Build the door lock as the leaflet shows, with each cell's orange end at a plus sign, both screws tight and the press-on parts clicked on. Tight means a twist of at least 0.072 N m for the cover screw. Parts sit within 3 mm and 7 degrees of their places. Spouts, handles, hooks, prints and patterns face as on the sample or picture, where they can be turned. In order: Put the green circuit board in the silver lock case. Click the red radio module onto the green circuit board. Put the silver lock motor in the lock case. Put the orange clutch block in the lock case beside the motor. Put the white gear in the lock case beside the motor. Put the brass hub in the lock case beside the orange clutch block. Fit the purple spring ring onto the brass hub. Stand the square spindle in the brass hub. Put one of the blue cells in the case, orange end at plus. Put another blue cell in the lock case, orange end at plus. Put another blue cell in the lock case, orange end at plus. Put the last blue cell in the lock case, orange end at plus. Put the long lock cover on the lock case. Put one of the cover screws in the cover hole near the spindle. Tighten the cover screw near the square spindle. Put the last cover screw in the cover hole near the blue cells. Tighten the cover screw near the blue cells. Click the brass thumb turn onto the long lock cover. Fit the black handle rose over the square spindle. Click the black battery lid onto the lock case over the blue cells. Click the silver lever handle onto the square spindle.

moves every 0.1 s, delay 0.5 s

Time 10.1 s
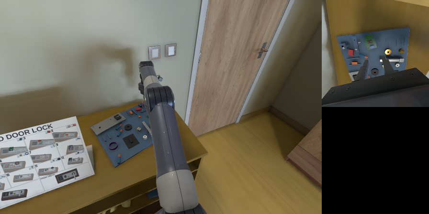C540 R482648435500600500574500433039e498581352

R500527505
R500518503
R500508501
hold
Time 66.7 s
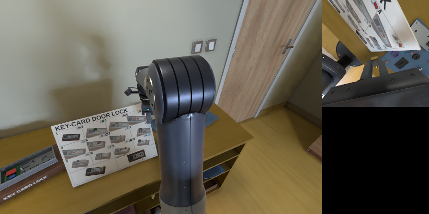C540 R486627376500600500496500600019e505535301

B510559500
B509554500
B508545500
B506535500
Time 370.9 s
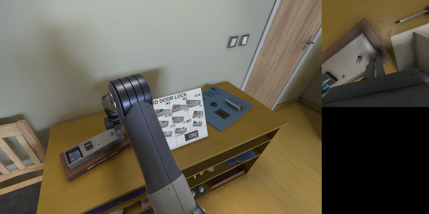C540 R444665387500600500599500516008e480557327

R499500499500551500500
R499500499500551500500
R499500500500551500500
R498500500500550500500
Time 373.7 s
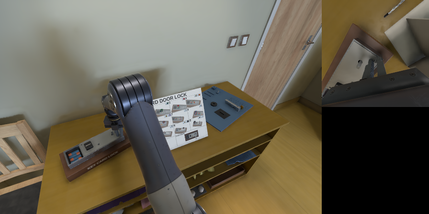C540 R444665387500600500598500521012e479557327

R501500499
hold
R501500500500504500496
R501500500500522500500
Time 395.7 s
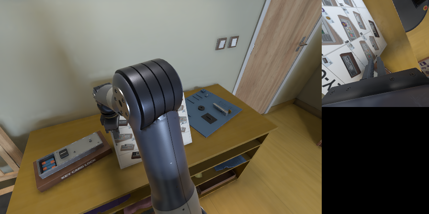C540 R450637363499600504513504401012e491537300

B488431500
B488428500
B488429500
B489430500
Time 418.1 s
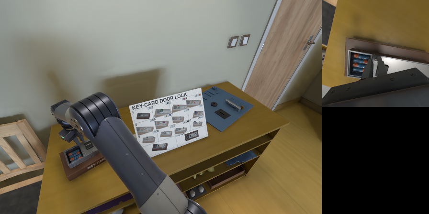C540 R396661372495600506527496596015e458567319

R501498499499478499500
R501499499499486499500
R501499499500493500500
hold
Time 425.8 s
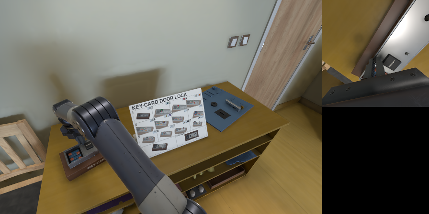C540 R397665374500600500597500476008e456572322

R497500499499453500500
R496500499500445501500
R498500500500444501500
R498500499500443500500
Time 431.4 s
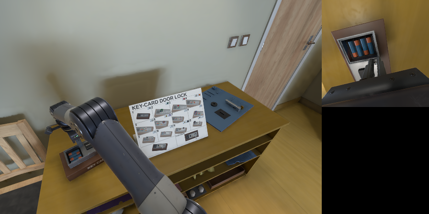C540 R396665371500600500420500561012e455572321

R499500501500547500500
R499500503500556500497
R500500503500557500500
R501500503500557500500
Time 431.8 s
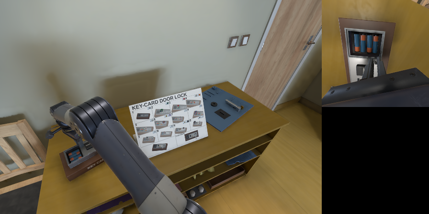C540 R396665371500600500414500551012e455571320

R502500503500557500497
R502500502500556500500
R503500502499556500500
R504500501499557500500
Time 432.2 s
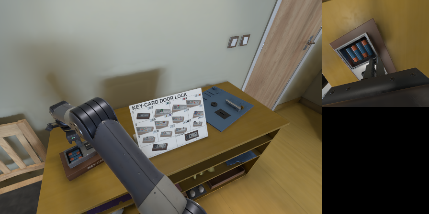C540 R395665371500600500473500596008e455572321

R504500501500556499500
R504500500500556499500
R504500499500556500500
R504500499499556500500
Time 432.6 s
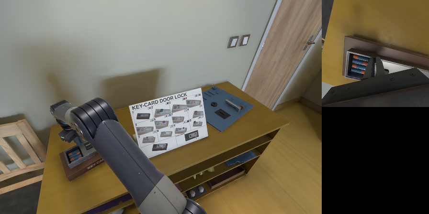C540 R395665373500600500545500589008e455573321

R504500498499553500500
R503500498500534500500
hold
hold
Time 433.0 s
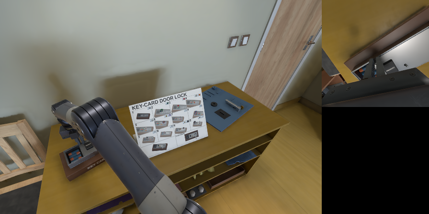C540 R397665374500600501599500516008e455573322

hold
R498500498499477500504
R497500499499454500500
R498500499500446500500
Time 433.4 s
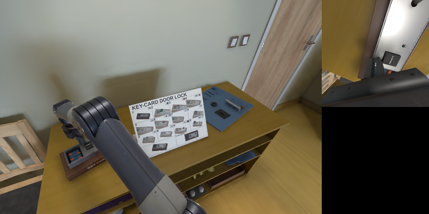C540 R398665374500600500594500466008e456572322

R498500500500443501500
R498500500500444501500
R498500498500444500500
R498500498500444500500
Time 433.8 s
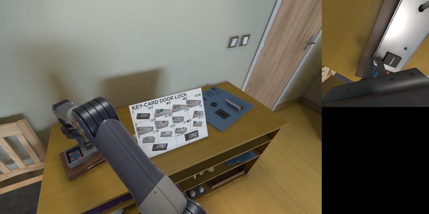C540 R397665373500600500599500489012e456572322

R499500497499444500500
R501500496499444500500
R502500496500444501500
R501500496500444501500
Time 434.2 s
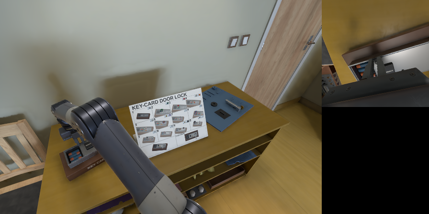C540 R395665373500600500567500574012e455573322

R502500496500444500500
R503500496500445500500
R504500497500448500500
R503500498500467500500
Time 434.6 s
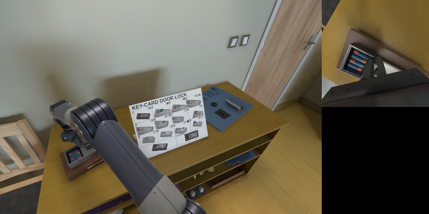C540 R395665372500600500490500599012e455573321

hold
hold
R501500499499500500500
hold
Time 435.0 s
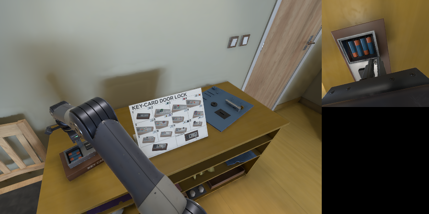C540 R396665371500600500426500568012e455572321

hold
R500500500500524500496
R499500501500547500500
R499500502500555500496
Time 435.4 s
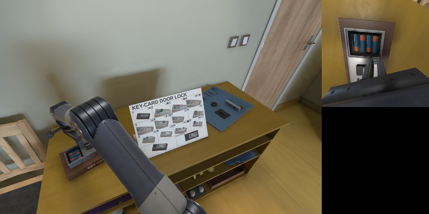C540 R396665371500600500414500552012e455571321

R500500502500557500497
R501500503500557500500
R501500503500557500500
R502500502500557499500
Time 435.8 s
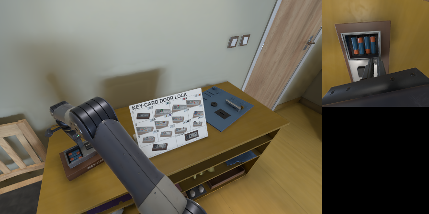C540 R396665371500600500436500577009e455572321

R503500502500556500500
R503500501500556500500
R504500501499556500500
R504500500499556500500
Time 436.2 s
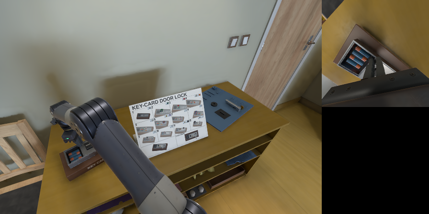C540 R395665372500600500504500600008e455572321

R504500500500556500500
R504500499500556500500
R504500498499553500500
R502500498499533500500
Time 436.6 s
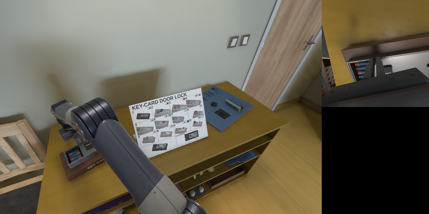C540 R396665373500600500584500555008e455573322

R501500498500512500500
hold
hold
R498500499499477500504
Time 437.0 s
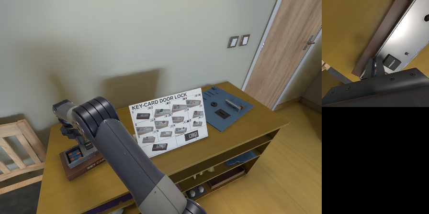C540 R397665374500600500597500476008e456572322

R497500499499454500500
R496500498499445500500
R498500500500444501500
R498500499500444501500
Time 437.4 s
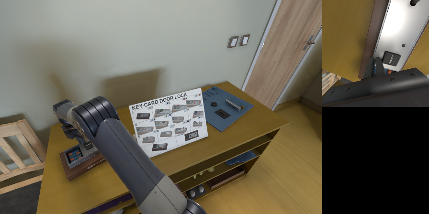C540 R398665374500600501594500466008e456572322

R498500497500444500500
R498500497500445500500
R500500497499445501500
R501500496499445501500
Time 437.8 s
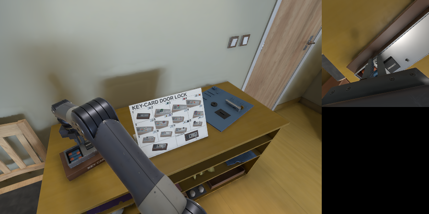C540 R396665373500600500595500530012e455573322

R501500496500444500500
R501500497500444500500
R502500497500444501500
R503500496500445501500
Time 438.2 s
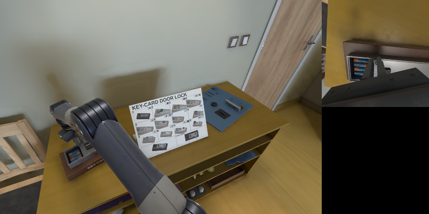C540 R395665372500600500531500595012e455573322

R504500496500448500500
R502500498500467500500
hold
R501500499
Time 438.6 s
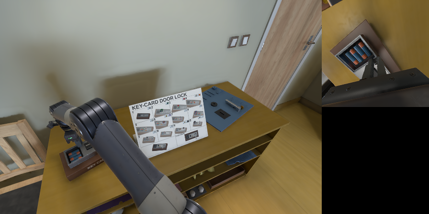C540 R395665371500600500450500587012e455572321

hold
R501500499499504500496
R500500500499523500500
R499500501500544500496
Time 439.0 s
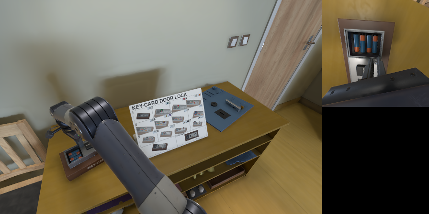C540 R396665371500600500415500552012e455571321

R499500502500554500497
R500500502500557500500
R501500503500557500500
R501500503500556500500
R502500502500557499500
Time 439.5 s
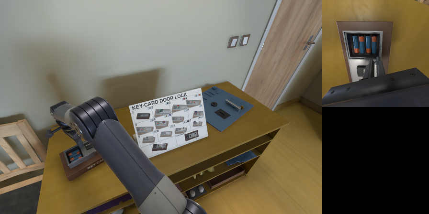C540 R396665371500600500429500570009e455572321

R503500502500556500500
R503500502500556500500
R504500501499556500500
R504500500499557500500
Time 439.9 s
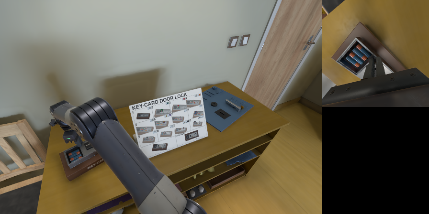C540 R395665372500600500494500600008e455572321

R504500500500557500500
R504500499500556500500
R504500498499552500500
R502500498499533500500
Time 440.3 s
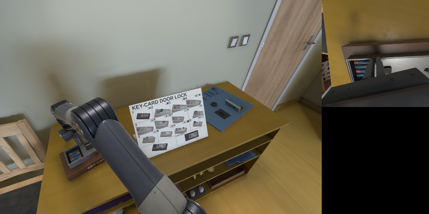C540 R396665373500600501570500571008e455573322

R501500498500513500500
hold
hold
R499500499499477500504
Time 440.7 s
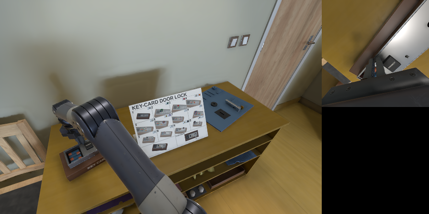C540 R397665374500600501600500495008e456572322

R497500499499453500500
R497500499500445500500
R498500501500445501500
R498500500499444501500
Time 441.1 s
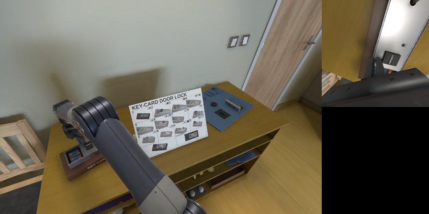C540 R398665373500600501594500466008e456572322

R498500498500444500500
R498500498500445500500
R499500497500445501500
R500500496500444501500
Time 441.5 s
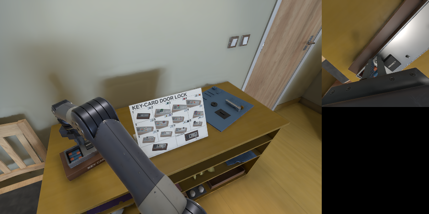C540 R396665373500600500595500530012e455573322

R501500496500444500500
R501500497500444500500
R502500497499445501500
R503500496499445501500
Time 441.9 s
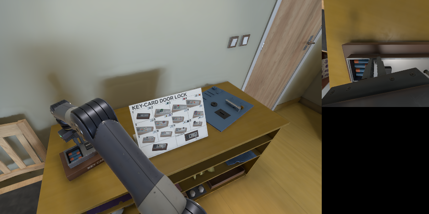C540 R395665373500600500550500586012e454573322

R504500497500448500500
R503500498500468500500
R501500498500489500500
hold
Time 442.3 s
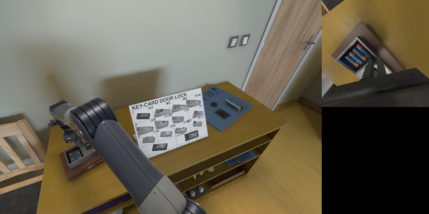C540 R395665371500600500459500591012e455572321

hold
R500500500500524500496
R499500501500547500500
R499500502500555500497
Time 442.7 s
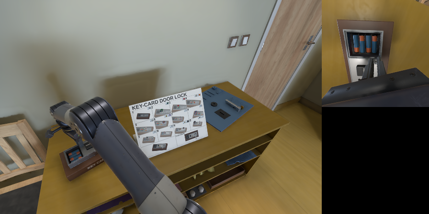C540 R396665371500600500416500553012e455571321

R500500503500557500500
R501500503500557500500
R501500502500556500500
R502500502500556500500
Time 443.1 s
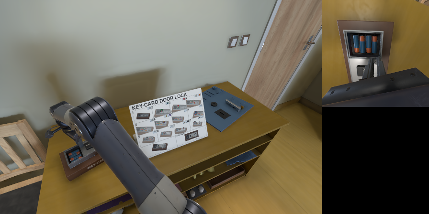C540 R396665371500600500423500563009e455572321

R503500502500556500500
R503500502500557500500
R504500501500557500500
R504500500500557500500
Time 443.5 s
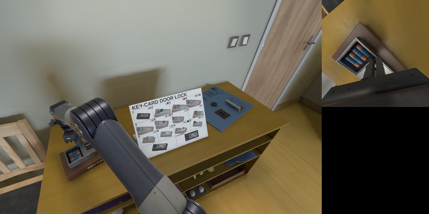C540 R395665372500600500494500600008e455573321

R504500500499557500500
R504500499499557500500
R504500498500552500500
R503500498500533500500
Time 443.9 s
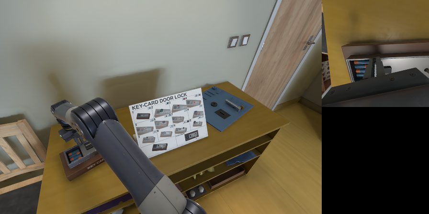C540 R396665373500600500577500563008e455573322

R501500498499512500500
R501500499499503500500
hold
R500500499500497500504
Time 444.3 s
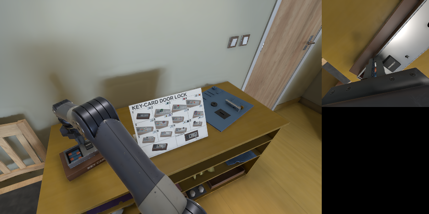C540 R397665374500600500599500485008e456572322

R498500499500477500500
R498500499499456500500
R498500500499446500500
R498500501500444501500
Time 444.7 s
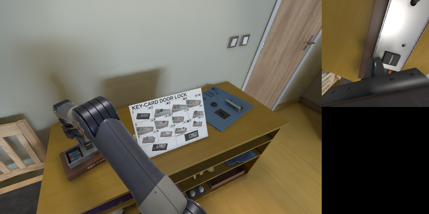C540 R398665374500600500594500466008e456572322

R498500500500444501500
R498500499500445501500
R498500498500444501500
R499500498500443501500
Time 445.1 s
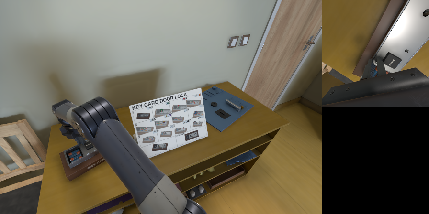C540 R396665373500600499600500509012e455573322

R500500497500444501500
R500500497500444501500
R501500496500445500500
R502500496500445500500
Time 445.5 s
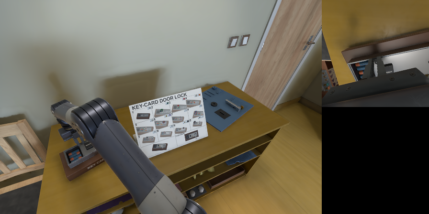C540 R396665373500600499568500574012e455573322

R503500497500445501500
R504500497500448501500
R503500498500468500500
R501500498500488500500
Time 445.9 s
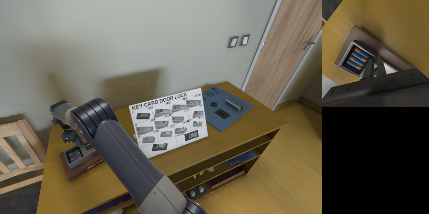C540 R395665372500600500489500599012e454573322

hold
hold
R500500500499524500496
R499500501499547500500
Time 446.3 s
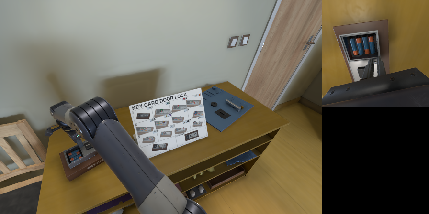C540 R396665371500600500417500555012e455571321

R499500503500555500497
R500500503500557499500
R501500503500557499500
R502500503500556500500
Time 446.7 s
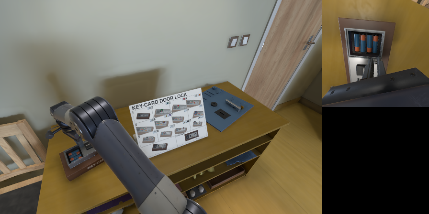C540 R396665370500600500417500556012e455571321

R502500502500556500500
R503500502500556500500
R503500501500556500500
R504500501500557500500
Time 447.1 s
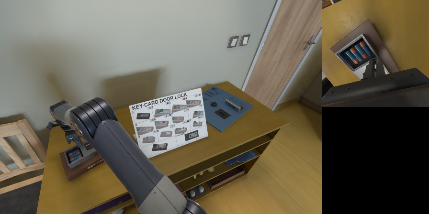C540 R395665372500600500484500599008e455573321

R504500500500557500500
R504500499499556500500
R504500499499557500500
R504500498499553500500
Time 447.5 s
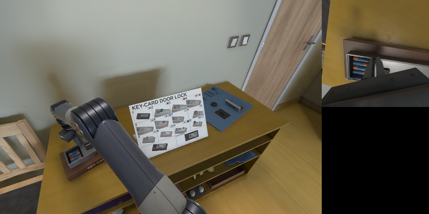C540 R395665373500600500562500578008e455573322

R503500498500533500500
hold
hold
hold
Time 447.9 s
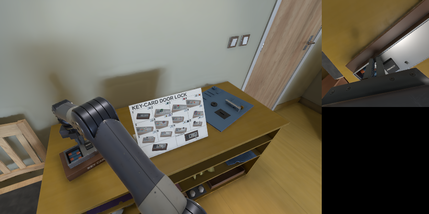C540 R397665374500600500599500516008e455572322

R498500498499477500504
R497500499499454500500
R497500499499445500500
R498500500500444500500
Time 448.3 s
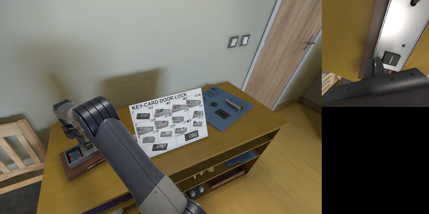C540 R398665374500600501594500466008e456572322

R498500499500444501500
R498500497500444501500
R499500497500445500500
R499500497500445500500
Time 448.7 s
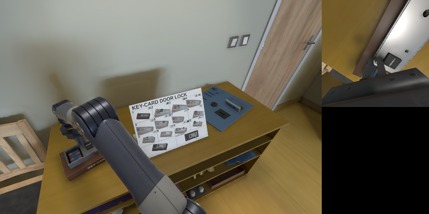C540 R396665373500600500600500510012e455573322

R500500497499444500500
R501500496499444500500
R502500496500445501500
R502500496500444501500
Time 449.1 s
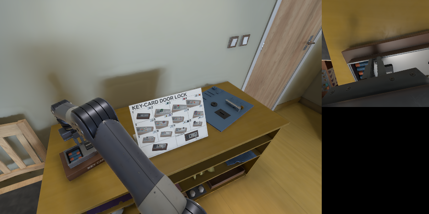C540 R395665373500600500559500581012e454573322

R503500497500444500500
R503500497500448500500
R503500497500468500500
R502500498500489500500
